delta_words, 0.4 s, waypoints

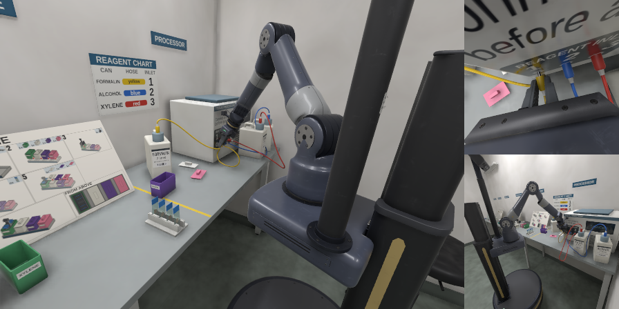R -40 335 1036, -42 87 25, 49 -1 87, 15. Base. Camera 447, 2 35 94, 100 -5 0

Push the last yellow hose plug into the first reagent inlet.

R left 17 down 3 away 9 tipleft 1 close 15 B500500500
